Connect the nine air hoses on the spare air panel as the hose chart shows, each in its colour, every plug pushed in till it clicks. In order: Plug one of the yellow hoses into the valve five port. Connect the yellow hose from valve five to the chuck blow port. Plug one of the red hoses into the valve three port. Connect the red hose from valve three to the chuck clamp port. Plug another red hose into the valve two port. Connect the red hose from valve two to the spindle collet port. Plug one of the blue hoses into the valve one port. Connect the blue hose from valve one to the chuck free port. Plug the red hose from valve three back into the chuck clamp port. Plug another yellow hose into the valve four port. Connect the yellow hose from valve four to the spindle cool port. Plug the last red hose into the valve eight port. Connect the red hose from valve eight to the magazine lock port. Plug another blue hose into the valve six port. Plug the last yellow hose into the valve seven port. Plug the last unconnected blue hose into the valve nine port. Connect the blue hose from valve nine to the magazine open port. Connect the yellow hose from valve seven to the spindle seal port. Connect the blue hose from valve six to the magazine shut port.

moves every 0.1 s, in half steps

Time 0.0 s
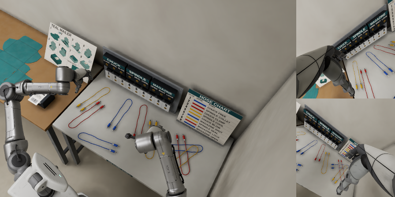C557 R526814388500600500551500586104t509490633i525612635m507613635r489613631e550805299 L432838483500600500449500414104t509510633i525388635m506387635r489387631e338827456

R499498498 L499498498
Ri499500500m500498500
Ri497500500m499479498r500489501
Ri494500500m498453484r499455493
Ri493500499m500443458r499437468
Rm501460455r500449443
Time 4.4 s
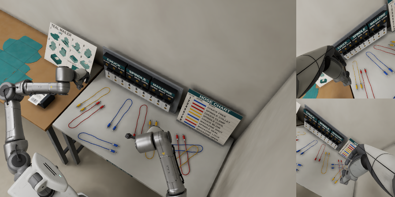C557 R526814388500600500551500586009t517532622i518566623m507547579r489543570e550805299 L432838483500600500449500414008t517468621i518433623m507453579r490456571e338827456

Rm500500501r500500501 Lr500500501
hold
Ri500501500
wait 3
R497498497 L497498497
R495496496
hold
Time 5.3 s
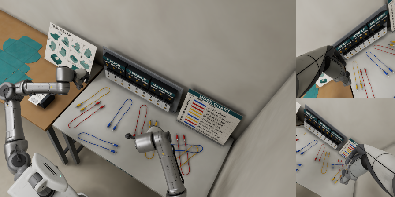C557 R526814388500600500551500586011t517532622i518570624m507547580r489543571e550805299 L431838483500600500449500414011t516469622i518430624m507453580r490456572e338827456

hold
hold
L499496498
R499490498e501492502 L497488497e502492501
R499478498e501478502 L497476497e502480501
R499462498e501464502 L499462498e502466501
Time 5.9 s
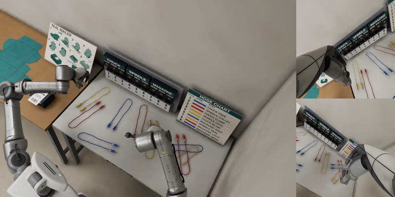C557 R526811388500600500551500586011t517532622i518570624m507547580r489543571e550803299 L431834483500600500449500414011t516469622i518430624m507453580r490456572e338825456

R497452497e500458506 L499452498e504458501
R496442499e499454510 L498442499e508454502
R498448499e500456508 L498448499e506456502
R499454498e501458504 L498454499e504458501
R499458498e501458502 L499458498e502460501
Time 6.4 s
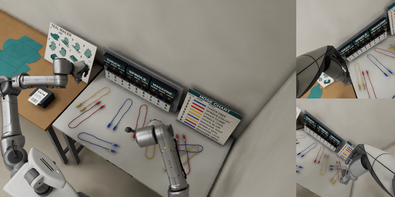C557 R526798388500600500551500586011t517532622i518570624m507547580r489543571e550791300 L431821483500600500449500414011t516469622i518430624m507453580r490456572e339813456

R499456498e501456502 L499456498e502460501
R499452498e501456504 L497454497e504458501
R499454498e501458504 L497454497e504458501
R496458499e501458504 L499456498e504460501
R496458499e501458502 L498458499e504460501
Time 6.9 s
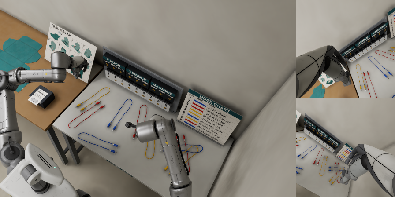C557 R526786388500600500551500586011t517532622i518570624m507547580r489543571e550780300 L431810483500600500449500414011t516469622i518430624m507453580r490456572e339801456

R499456498e501458504 L498456499e504460501
R499456498e501458502 L499456498e504460501
R499460498e501460502 L499460498e501460502
R497468497e502462499 L499470498e499466502
R497482497 L497482497
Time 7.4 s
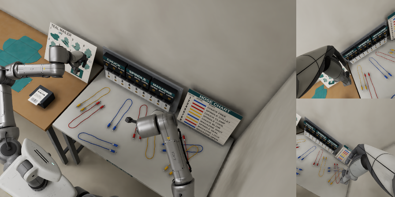C557 R526777388500600500551500586011t517532622i518570624m507547580r489543571e550769299 L431801483500600500449500414011t516469622i518430624m507453580r490456572e338791456

hold
hold
hold
hold
L499498498
